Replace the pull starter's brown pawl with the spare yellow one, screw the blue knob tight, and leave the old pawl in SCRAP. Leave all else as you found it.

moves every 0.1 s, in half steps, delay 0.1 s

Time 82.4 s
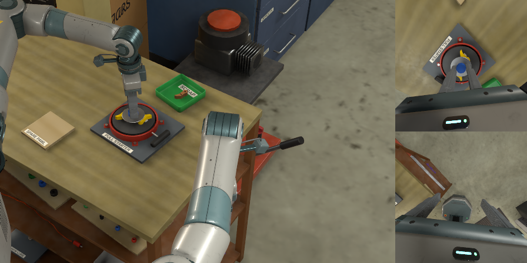C545 R515783465500600500513500401128e493727383 L455830596500600500479500598030e372756612

hold
hold
hold
hold
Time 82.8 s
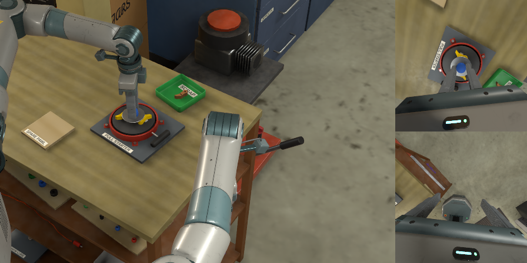C545 R515783465500600500513500401128e493727383 L455830596500600500508500600031e372756612

hold
L496498498
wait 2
L496498498500502500529
hold
L496498498
hold
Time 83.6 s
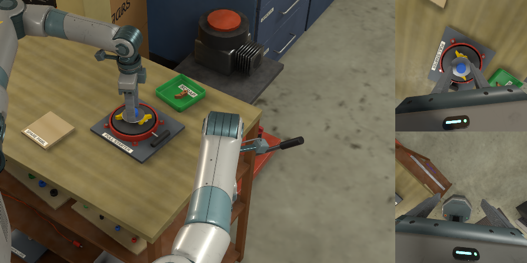C545 R515783465500600500513500401128e493727383 L455830596500600500508500600060e371756612

L498488498
L498470498
L498444498
L498414498
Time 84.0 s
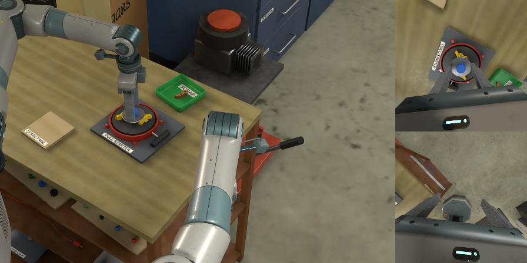C545 R515783465500600500513500401128e493727383 L455829596500600500509500600060e371756612

L498396498
L498390498
L496404496e512458497
L496428496e514464497
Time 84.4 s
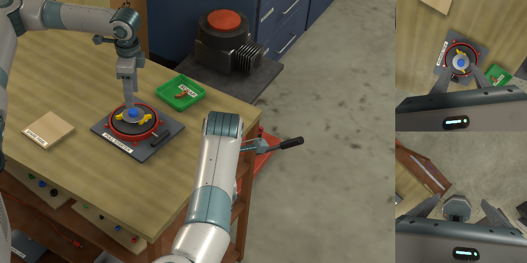C545 R515783465500600500513500401128e493727383 L455813596501600500509500600060e371753612

L496454496e510478499
L498476498
hold
hold
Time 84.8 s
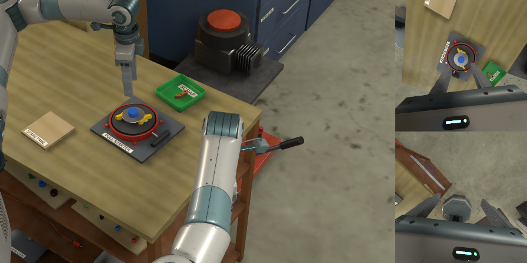C545 R515783465500600500513500401128e493727383 L455804596500600500509500600060e372750612

hold
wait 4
L500498496
hold
hold
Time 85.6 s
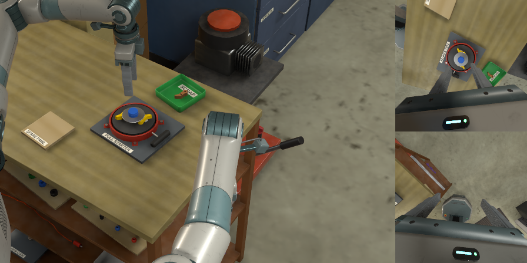C545 R515783465500600500513500401128e493727383 L455804596500600500509500600060e372750612

hold
hold
hold
hold
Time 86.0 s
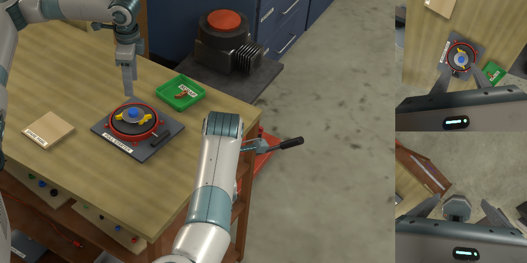C545 R515783465500600500513500401128e493727383 L455804596500600500509500600060e372749612

hold
hold
hold
hold
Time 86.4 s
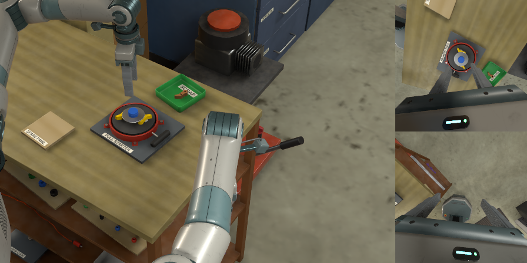C545 R515783465500600500513500401128e493727383 L455804596500600500509500600060e372749612

done
